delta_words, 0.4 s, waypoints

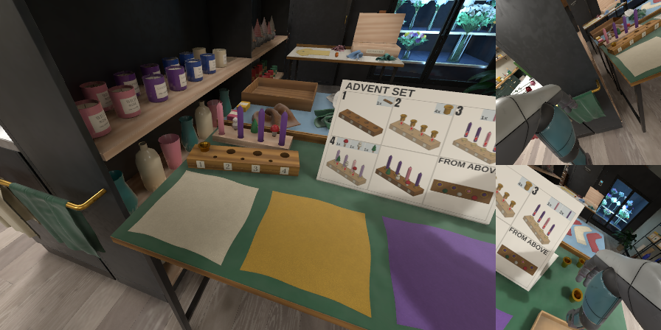R 696 315 302, -1 100 0, 39 0 92, 63, tips 21 16 153, 30 100 155, 6 100 155. L -582 293 186, 0 100 0, -7 0 -100, 119, tips 21 13 152, 30 -130 154, 6 -130 154. Base. Head 4 37. Camera 448, 0 60 80, 100 0 0

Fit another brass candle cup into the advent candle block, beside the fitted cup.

R right 38 down 30 away 37 cw 1 tipright 1 open 1t500500500i500500500m500500500 L right 0 B500500500 E500500
